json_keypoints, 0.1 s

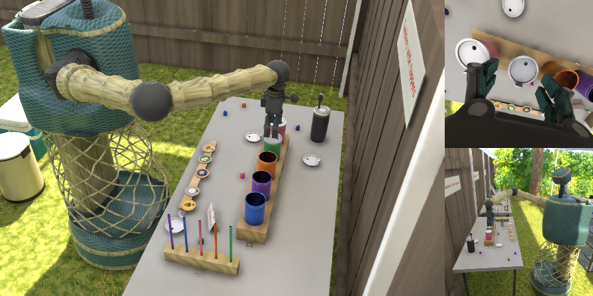R 799 -31 196, 1 0 -100, 9 -100 0, 83. Base. Camera 1065 -1313 1147, -27 73 -63, 94 34 -1
{"arm": {"points": [797.9, -31.1, 316.4, 794.2, 20.1, 196.5, 803.8, -82.0, 196.4]}, "base": [0.0, 0.0, 0.000]}

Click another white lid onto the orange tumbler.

{"arm": {"points": [776.1, -1.5, 331.8, 771.3, 49.7, 211.8, 782.8, -52.2, 211.7]}}
